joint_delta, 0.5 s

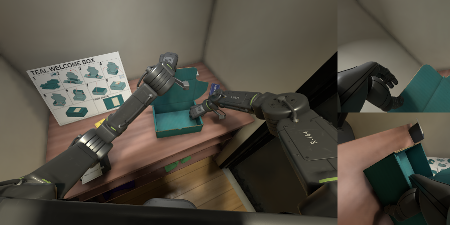R joints 72 20 -124 48 -26 40 54, 575 -122 835, 33 2 -94, -34 93 -10, 3, tips 14 24 105, 19 41 103, 5 40 104, -10 39 101, -22 39 91. L joints 39 11 -43 108 -9 -72 39, 603 7 1140, 56 -5 -83, -81 15 -56, 26, tips 12 -20 104, 17 -58 105, 3 -59 105, -11 -59 102, -23 -61 92. Torso joints 845. Base. Head 3 54. Camera 122 1 1505, 58 3 -81, 5 -100 0

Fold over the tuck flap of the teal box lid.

R486486502477500501493497t502532486i497491496m500495497r500500500l500500500 L517455505403443547545499t500500500i500500500m500499500r500500500l500500500 T499
